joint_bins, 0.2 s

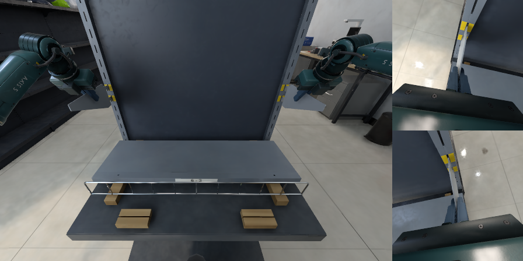R joints 115 47 -111 64 -82 63 16, 665 -386 304, 55 0 -84, 0 -100 0, 2. L joints 82 43 -48 65 -120 88 13, 661 384 306, 54 0 -84, 1 -100 1, 2. Torso joints 321. Base. Head 0 34. Camera 118 0 527, 83 0 -56, 0 -100 0

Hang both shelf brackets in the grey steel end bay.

127 127 128 127 128 128 127 0 129 127 128 126 128 127 127 0 128 128 128 128 128 128
